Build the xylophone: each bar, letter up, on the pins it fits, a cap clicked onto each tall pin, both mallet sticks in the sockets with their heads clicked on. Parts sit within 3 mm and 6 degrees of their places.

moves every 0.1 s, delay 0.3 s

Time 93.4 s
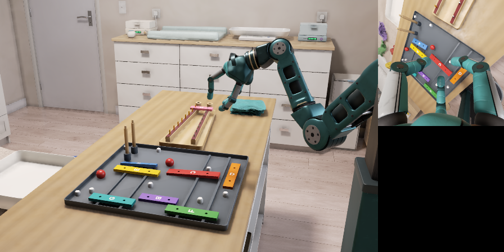C520 R525586546452587514583550476048t500467652i528516652m472516652e590591489

R499499497500500500500 B514500500
R499498496 B506500506
B507500518
B515500533
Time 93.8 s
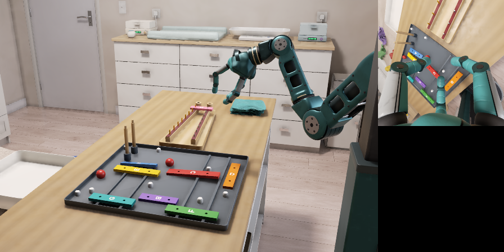C520 R529587562452587514583550476048t500467652i528516652m472516652e594591507

R500501502 B523501547
B528502559
R499502502 B532502566
B535502570
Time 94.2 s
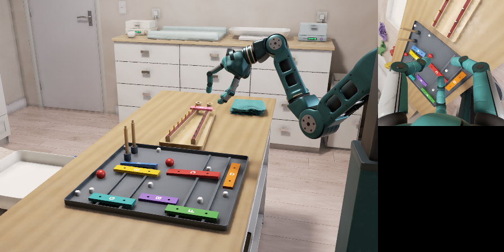C520 R522586559451587511585550482048t500467652i528516652m472516652e592591510

B536502572
B534502572
B532502567
B529502559
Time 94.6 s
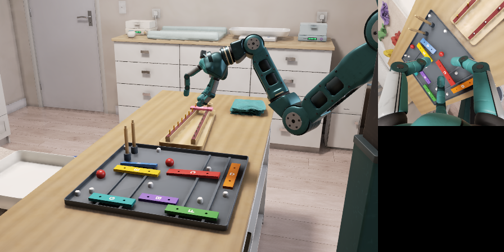C520 R503586552450587500587550499048t500467652i528516652m472516652e582591517

B523501547
R500499499 B517501533
B510501519
R501499500
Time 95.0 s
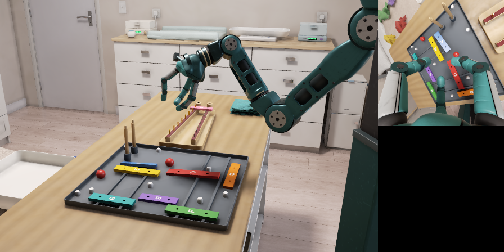C520 R486586542451587491585550516048t500467652i528516652m472516652e570591523

R502499501
hold
hold
hold
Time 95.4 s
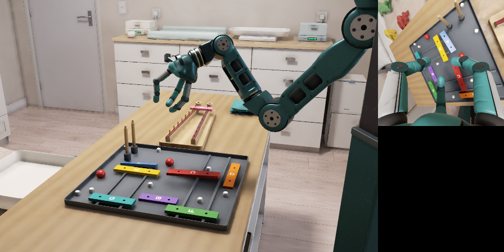C520 R482586539451587488584550520048t500467652i528516652m472516652e566591525

R503506498499498497500 B500500500
R507513495498495493500
R511521492496491488500
R513527489495488483500
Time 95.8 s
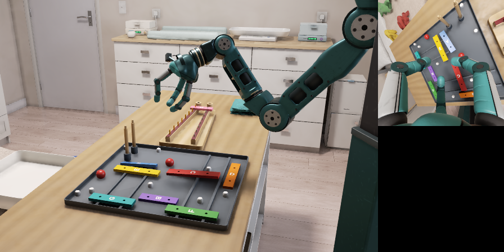C520 R483586539452587488584550520048t500467652i528516652m472516652e566591525

R515532488495485478500
R515533486496483474500
R515533485497482473500
R515533485498481473500
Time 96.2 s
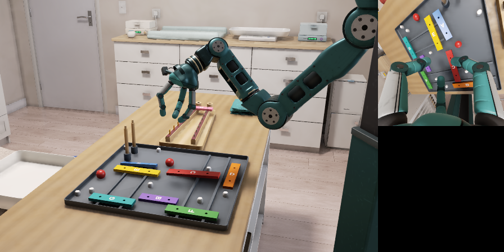C520 R488597535473594477589533530048t500467652i528516652m472516652e565590526

R516535485500482473500
R516536485501483474500
R515534486502485477500
R513530488503488482500
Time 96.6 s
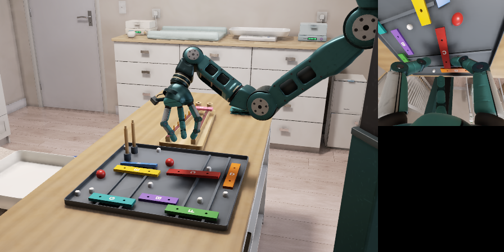C520 R496612528519594472584499554048t500467652i528516652m472516652e556583526

R510522492502493490500
R506514495501497496500
R503508498
R501504499
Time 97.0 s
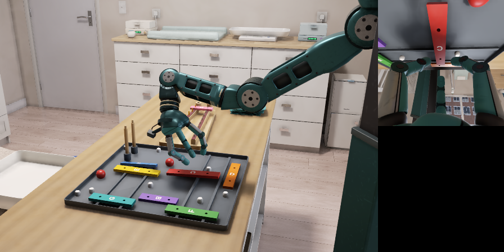C520 R503625523552583482567473569048t500467652i528516652m472516652e547575522

R500502500500500500500
hold
hold
hold
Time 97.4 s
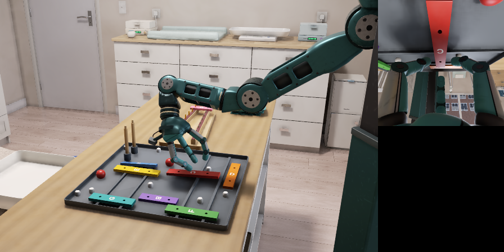C520 R504628522554582483565472570048t500467652i528516652m472516652e547575521

R500503500
R500507499
R500511499
R500512500
R500512500
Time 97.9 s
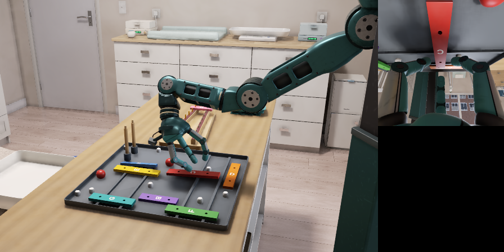C520 R504629522554582483565472570048t500467652i528516652m472516652e547575521

R499511500t500503500i498499500m502499500
R499509500t500508500i493496500m507496500
R500506500t500512500i490494500m510494500
R500503500t500512500i490494500m510494500
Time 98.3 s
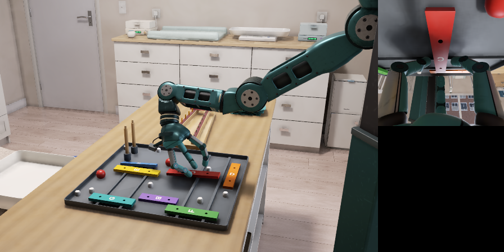C520 R504634522554582483565472570048t500467652i528516652m472516652e546575521

Rt500502499i498499499m503499499
Rt500504497i494496496m504498497
Rt500507495i489494494m507496495
Rt500507497i491495496m506496497
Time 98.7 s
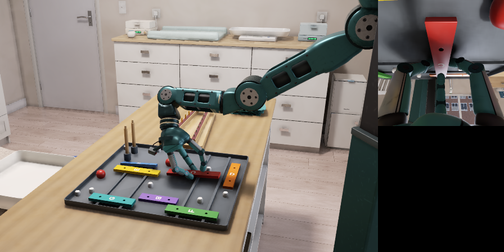C520 R504637522554582483565472570031t500476653i522513653m480511653e546574521

Rt500502500i498499500m500500501
Rt500499501i501501501m495503503
Rt500498501i502501501m493504503
Rt500498501i503501501m494503502
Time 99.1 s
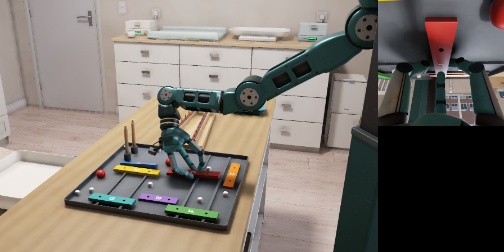C520 R504637522554582483565472570026t500476652i521512652m486508649e546574521

Rt500497500i503502500m496503501
Rt500494500i505503500m493504501
Rt500491499m492504500
hold
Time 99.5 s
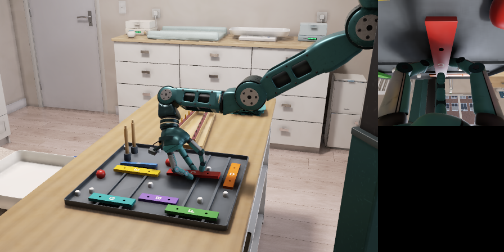C520 R504637522554582483565472570033t500474653i523514653m481511652e546574521

Rt500493500
Ri502501499
Ri502501500
Ri500500499m501500500
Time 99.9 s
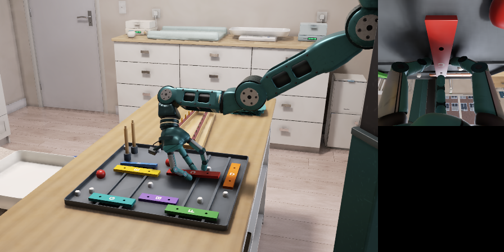C520 R504636522554582483565472570046t500468652i527516653m474515652e546574521

Rt500503499i493496498m506497498
Rt500507498i488493496m511494496
Rt500506499i490494498m508495498
Rt500507499i491495498m508496498
Rt500506499i493496498m506497498
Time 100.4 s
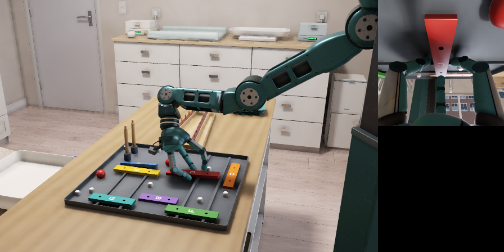C520 R504636522554582483565472570044t500467651i526515651m475515651e546574521

hold
Rt500508498i492495497m505497499
hold
hold
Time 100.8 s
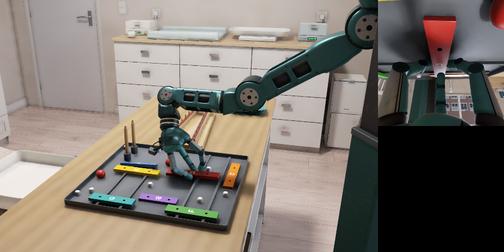C520 R504637522554582483565472570028t500472651i519511650m484509648e546574521

Ri493496498m500500501
Rt500503499i496498499m496503502
R500499501t500502500i497498500m494503503
R500493503i497498499m495503502
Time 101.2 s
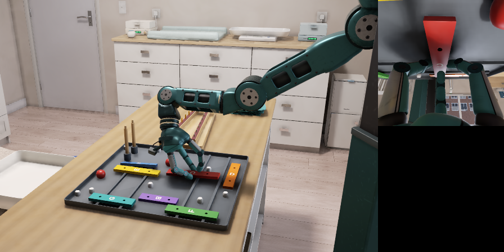C520 R504637522554582483565472570025t500473651i519511650m488507648e546574521

R499487507500498500500
R497484511500490501500t500505499i496497498m501500500
R497485515500480501500
R499487517501473501500
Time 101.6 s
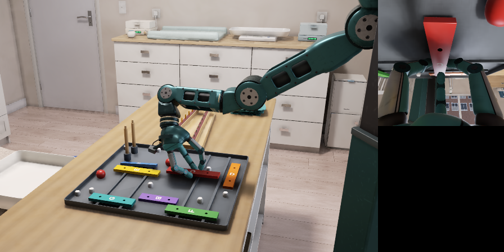C520 R504635523554582483565472570030t500472652i519511652m483510650e546574522

R499489518501470503500
R491494520503469507500
R482498522506469511500
R478499523507469512500
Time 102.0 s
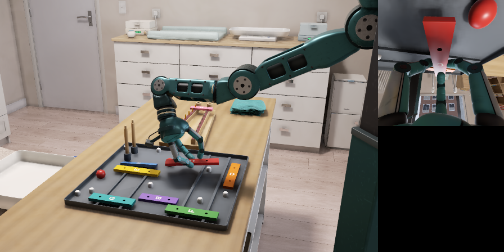C520 R503629530555583501541472587028t500473652i519511651m484509650e541566523

R476497523507468510500
R475495523508468508500
R475492523508468506500i495497498
R477490522508467504500
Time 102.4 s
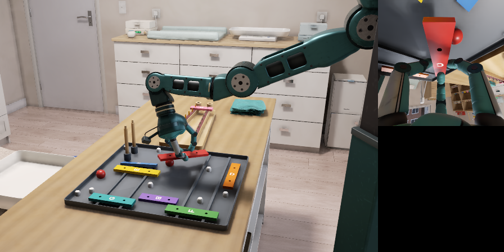C520 R495628540535589530502468595028t500473652i519511651m484509650e538563520

R478488522509467503500t500504499
R477487522511469505500
R475486523512470507500
R480484522513469506500
